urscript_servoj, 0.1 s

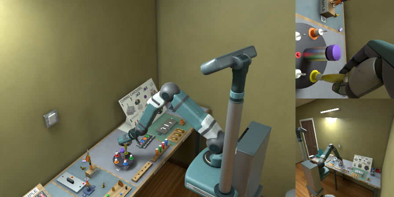R joints -5 46 108 -20 -45, 665 36 124, 32 -40 -86, 78 63 0, 8, tips 15 29 124, 15 61 126, 7 43 69. Torso joints 718. Base. Camera -366 1064 1317, 54 -67 -51, -79 -61 -4
servoj([-0.0815, 0.7969, 1.8827, -0.3527, -0.7820])
rq_move(234)
set_thumb([0.015, 0.029, 0.124])
set_index([0.015, 0.061, 0.126])
set_middle([0.007, 0.043, 0.069])
set_torso([0.718])
set_base([0.000, 0.000, 0.0000])

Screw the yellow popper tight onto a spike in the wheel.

servoj([-0.0817, 0.7688, 1.8920, -0.3344, -0.7821])
rq_move(218)
set_thumb([0.015, 0.025, 0.124])
set_index([0.015, 0.066, 0.126])
set_middle([0.006, 0.043, 0.069])
